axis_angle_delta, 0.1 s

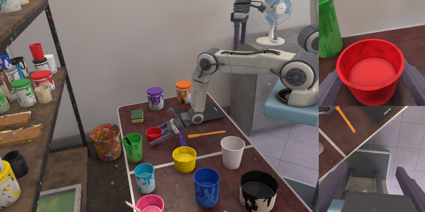R 556 -46 1102, 0 0 -100, 0 -100 0, 80. L 859 280 705, 72 57 -40, 62 -78 0, 80. Camera 209 1105 1478, 50 -71 -50, -84 -53 -9

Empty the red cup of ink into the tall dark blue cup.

right position: 0.0 0.0 0.0
left position: 0.0 0.0 -0.1
